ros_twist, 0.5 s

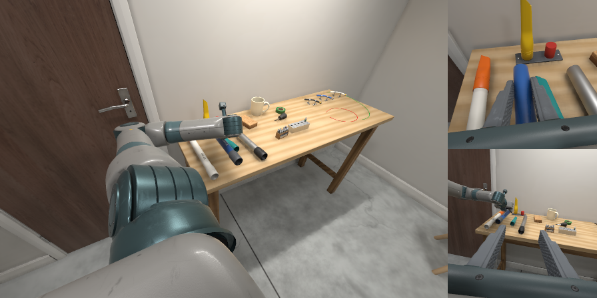R 598 40 1104, -17 98 -14, 98 16 -7, 62. L 365 753 899, 5 81 -58, 100 -1 7, 31. Camera 91 78 1396, 34 68 -65, 90 -44 0

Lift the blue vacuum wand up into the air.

right_twist: {linear: {x: -0.016, y: 0.126, z: -0.011}, angular: {x: -0.22, y: 0.28, z: 0.14}}
right_gripper: {position: 0.062}
left_twist: {linear: {x: 0.113, y: -0.167, z: 0.036}, angular: {x: -0.16, y: -0.59, z: 0.13}}
left_gripper: {position: 0.000}
